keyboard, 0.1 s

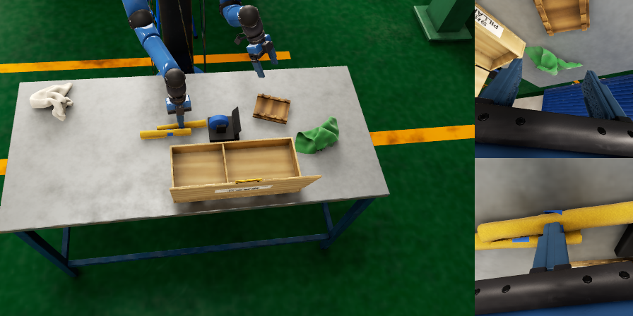R -129 1416 932, 7 97 -25, 97 0 25, 0. L 213 1217 1077, 42 85 -32, 61 0 79, 80. Base. Camera 2312, 7 88 48, 100 -8 0

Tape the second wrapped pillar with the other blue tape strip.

R> d1 s2
